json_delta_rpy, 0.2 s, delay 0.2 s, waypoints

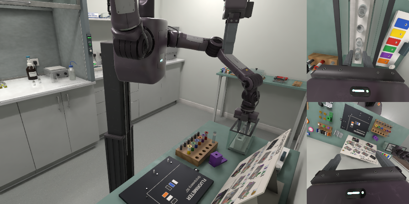R 392 -267 586, 0 0 -100, 0 100 0, 110. L 570 141 109, 0 0 -100, 94 -35 0, 29. Base. Camera 348 -857 639, -26 89 -38, 96 29 2

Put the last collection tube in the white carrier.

{"right": {"position": {"x": 0.1, "y": 0.1, "z": -0.2}, "rotation": {"roll": 0.0, "pitch": -0.1, "yaw": 0.0}}, "left": {"position": {"x": -0.5, "y": -0.2, "z": 28.6}, "rotation": {"roll": 0.0, "pitch": -0.3, "yaw": -0.1}}, "base": {"forward": 0.1, "left": -0.2, "turn_left": 0.0}}
